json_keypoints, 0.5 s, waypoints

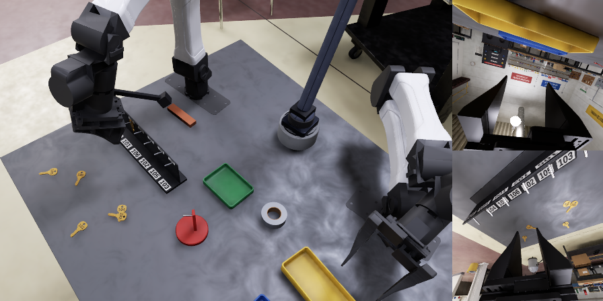R 356 -250 114, 27 -14 -95, 45 89 0, 33. L 269 316 108, 95 -16 -25, 15 99 -7, 75. Camera 615 300 789, -46 -40 -79, -67 74 1
{"right": {"points": [324.1, -233.5, 228.3, 344.5, -273.4, 113.9, 368.4, -226.0, 113.9]}, "left": {"points": [154.2, 336.2, 138.1, 275.9, 363.3, 104.7, 261.6, 269.7, 111.7]}}

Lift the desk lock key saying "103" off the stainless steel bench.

{"right": {"points": [435.3, -122.3, 169.1, 436.2, -174.6, 57.9, 481.2, -146.6, 57.8]}, "left": {"points": [154.2, 336.2, 138.0, 275.9, 363.3, 104.7, 261.6, 269.6, 111.7]}}
